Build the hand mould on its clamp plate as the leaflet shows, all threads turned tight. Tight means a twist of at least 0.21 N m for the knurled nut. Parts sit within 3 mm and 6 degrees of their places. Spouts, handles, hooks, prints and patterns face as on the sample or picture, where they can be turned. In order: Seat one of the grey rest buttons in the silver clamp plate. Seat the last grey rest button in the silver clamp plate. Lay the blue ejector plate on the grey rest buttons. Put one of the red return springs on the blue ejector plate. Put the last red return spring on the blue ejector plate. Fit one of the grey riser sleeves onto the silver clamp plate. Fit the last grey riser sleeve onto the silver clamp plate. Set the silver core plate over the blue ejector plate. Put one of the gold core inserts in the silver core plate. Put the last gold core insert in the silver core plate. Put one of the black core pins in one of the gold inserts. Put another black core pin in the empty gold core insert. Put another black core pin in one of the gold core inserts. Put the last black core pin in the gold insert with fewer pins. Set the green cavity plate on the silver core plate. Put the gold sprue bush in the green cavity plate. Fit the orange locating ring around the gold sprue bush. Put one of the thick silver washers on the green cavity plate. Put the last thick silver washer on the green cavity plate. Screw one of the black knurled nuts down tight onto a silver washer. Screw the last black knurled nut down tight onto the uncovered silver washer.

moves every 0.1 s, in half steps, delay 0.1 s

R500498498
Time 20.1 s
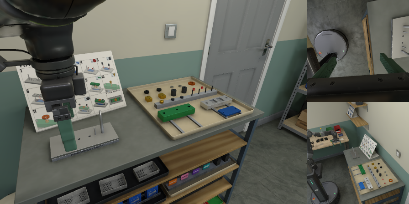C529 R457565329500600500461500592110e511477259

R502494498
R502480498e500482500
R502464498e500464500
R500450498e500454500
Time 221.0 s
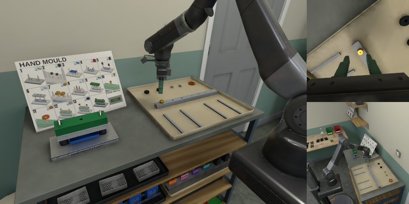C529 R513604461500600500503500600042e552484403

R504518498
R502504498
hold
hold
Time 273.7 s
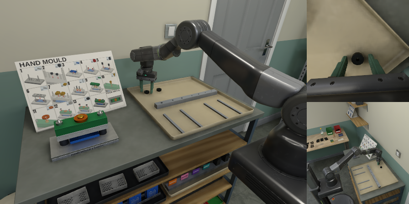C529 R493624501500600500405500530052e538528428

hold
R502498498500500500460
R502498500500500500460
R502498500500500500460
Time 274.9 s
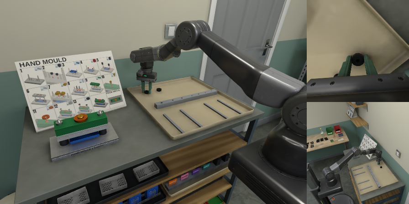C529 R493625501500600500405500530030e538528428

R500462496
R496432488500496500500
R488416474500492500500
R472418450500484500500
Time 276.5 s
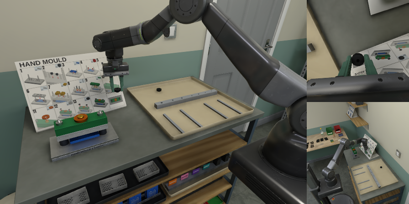C529 R458597445500600501405501469030e527502394

R446480406500470500500
R446480406500470502500
R446482408498472502500
R446482408498472500500
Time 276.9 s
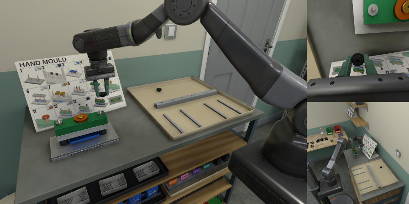C529 R446593425500600501414500448030e523502383

R446482408500470500500
R446482408500470500500
R446480408500472502500
R446480408500472502500
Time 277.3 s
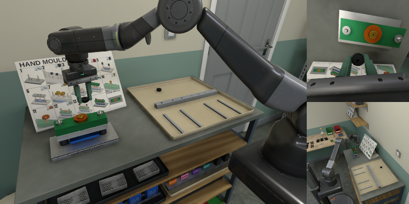C529 R434589405500600500427501431030e518506373

R446482408500470500500
R448494412500472500500
R456508422500476500500
R474520450500484502500
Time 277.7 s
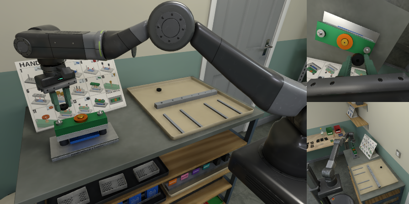C529 R422588386500600501443501418030e512514363

R490528478
R502518498
R504506500498500500500
hold
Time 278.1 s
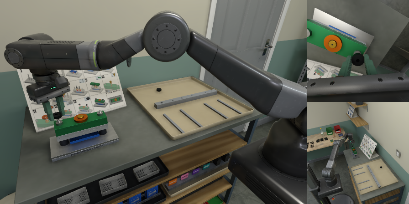C529 R420592382499600501447500415030e509519360

hold
R504506500502500500500
R504514500
R504516498
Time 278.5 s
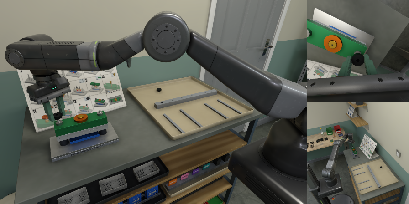C529 R420593382500600501448500415030e509519360

R504510498
R504506500
hold
hold
R502502498500524500500
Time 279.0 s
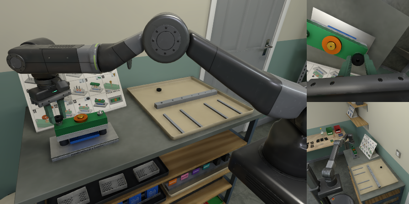C529 R420595382500600501448501415030e509520360

R502502498500552500500
R502502498500580500500
R502502498500598500500
R502502498500608502500
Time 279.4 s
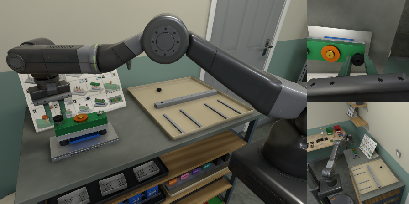C529 R420595382500600501417501444030e508520360

R502502498500610502500
R502502498500610500500
R502502498500610502500
R502502498500612502500
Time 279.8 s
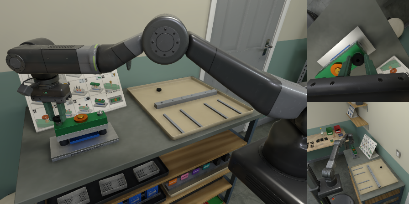C529 R420595382501600501402500520030e508520360

R504502498500612502500
R504502498500610502500
R504502498500610502500
R504502498500610500500
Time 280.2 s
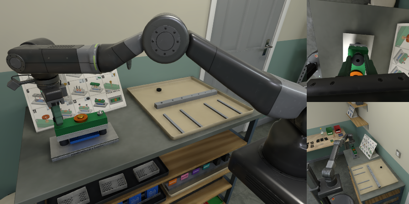C529 R420596382500600501446500584030e509520360

R504502498500610500500
R504502498500610502500
R504502498500610502500
R504502498500610500500
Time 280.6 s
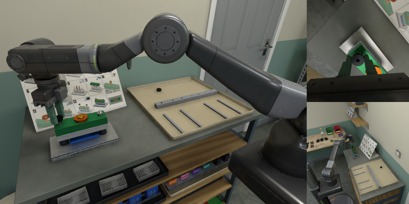C529 R420596382500600501523499597030e509520360

R504502498500610500500
R504502498500612500500
R504502498500612500500
R504502498500610502500
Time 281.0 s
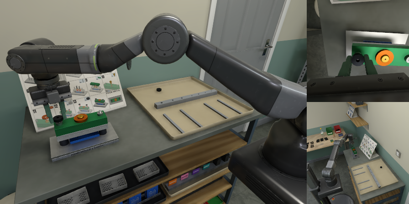C529 R420596382500600501586499551030e508520360

R504502498500610502500
R502502498500610500500
R502502498500610502500
R502502498500610502500
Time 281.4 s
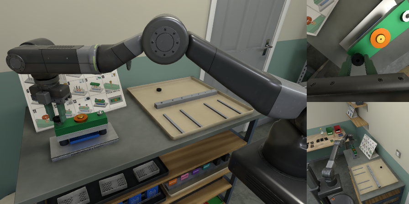C529 R420596382501600501597500474030e508520360

R502502498500610502500
R502502498500610502500
R502502498500606502500
R502502498500582502500
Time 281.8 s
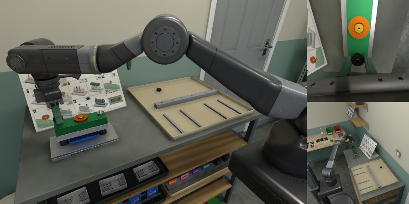C529 R420596382500600500549500413030e508520360

R502500498500554502500
R502500498502526500500
hold
hold
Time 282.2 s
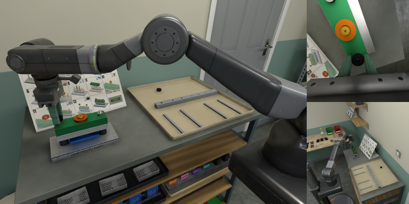C529 R420596382501600501518500402030e508520360

R502502498500500502510
R502502498500500502509
hold
hold
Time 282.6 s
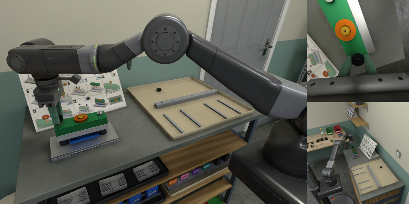C529 R420596382500600500518500402039e508520360

R504496500500496500500
R504494500500476500500
R502496500500448500500
R502498500500420500500
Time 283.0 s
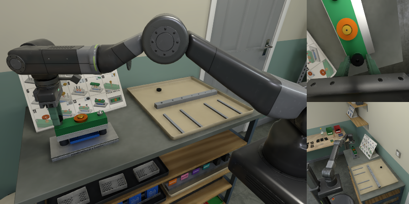C529 R420596382500600500530500404039e508520360

R504498500500400500500
R504498500500390500500
R504498498500386500500
R502498498500386500500
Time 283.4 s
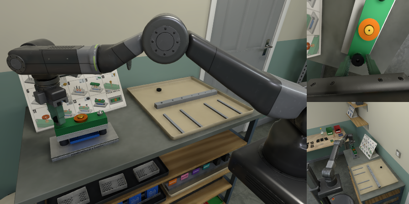C529 R420596382500600501586500449039e508520360

R502496498500386500500
R502498500500388500500
R504498500500388498500
R504498500500386498500
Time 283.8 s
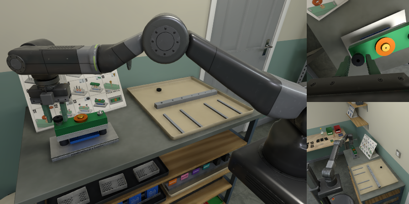C529 R420596382500600501596500529039e509520360

R504498498500386500500
R504498498500388500500
R502496500500388500500
R502498500500386500500
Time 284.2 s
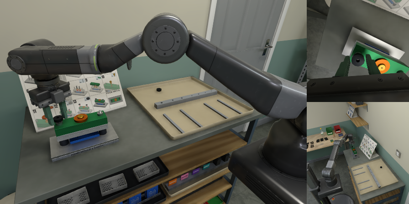C529 R420596382500600501544499590039e509520360

R504498500500386500500
R504498498500386500500
R502496498500388498500
R502498500500388498500
